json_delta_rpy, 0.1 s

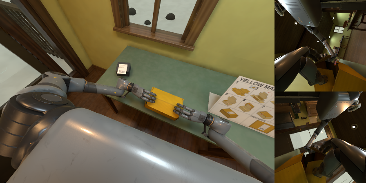R 376 -153 132, 37 81 -46, -40 59 70, 61, tips 16 11 123, 27 88 125, 6 90 124, -16 84 121. L 393 37 132, 22 -86 -46, 50 50 -70, 58, tips 17 -13 123, 27 -88 125, 6 -89 125, -16 -83 121. Base. Head 21 60. Camera 112 24 686, 46 18 -87, 36 -93 0

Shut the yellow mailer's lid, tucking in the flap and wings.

{"right": {"position": {"x": 1.6, "y": -0.4, "z": 1.3}, "rotation": {"roll": 0.5, "pitch": 2.8, "yaw": 0.2}, "grip": 0.63, "thumb": {"thumb_x": -0.6, "thumb_y": -1.6, "thumb_z": 0.0}, "middle": {"middle_x": 0.5, "middle_y": 1.2, "middle_z": -0.3}}, "left": {"position": {"x": -3.3, "y": -0.8, "z": 1.9}, "rotation": {"roll": 2.9, "pitch": 1.9, "yaw": 1.3}, "grip": 0.59, "index": {"index_x": -0.1, "index_y": -1.3, "index_z": -0.1}, "middle": {"middle_x": 0.0, "middle_y": -2.7, "middle_z": 0.2}}}
